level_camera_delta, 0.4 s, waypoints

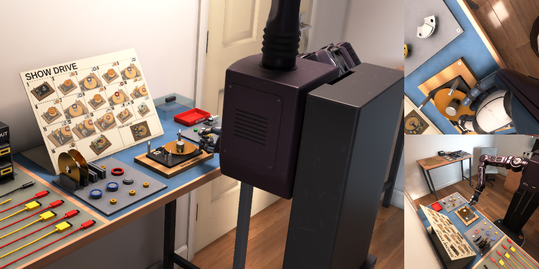R 37 667 1441, -86 16 49, 15 99 -6, 13, tips 13 27 105, 20 51 106, 5 54 106, -8 34 56, -18 33 50. Base. Camera 754, 2 41 91, 100 -6 0

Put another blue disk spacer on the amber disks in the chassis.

R500499501500500500499t500500500i500500500m500499500l500500500 B500500500
